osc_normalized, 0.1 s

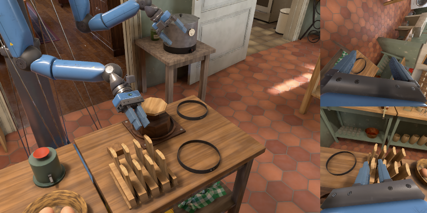R 589 -274 180, 69 -52 -50, -46 -85 25, 26. L 558 303 282, 70 12 -71, 72 -5 70, 94. Base. Camera 864 -917 743, -25 78 -58, 95 30 -1

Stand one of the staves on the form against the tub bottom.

[0.042, -0.040, -0.006, 0.173, -0.016, -0.089, 0.45, 0.000, 0.000, 0.000, 0.000, 0.000, 0.000, -1.00, 0.000, 0.000, 0.000]
